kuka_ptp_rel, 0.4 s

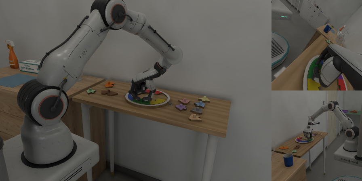R joints 15 39 83 5 96 -160, 610 -25 19, -1 2 -100, -24 97 2, 0, tips 24 50 154, 26 79 156, 10 64 89, -14 61 79, -31 60 72. Torso joints 421. Base. Camera -297 -545 469, 80 49 -35, 53 -85 2

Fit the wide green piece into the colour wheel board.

PTP_REL {A1 0.02, A2 -0.09, A3 -0.08, A4 -0.11, A5 0.20, A6 -0.01}
GRIP(4.8)
SET_thumb({thumb_x -0.8, thumb_y -8.5, thumb_z 1.2})
SET_index({index_x -1.3, index_y 9.2, index_z 2.2})
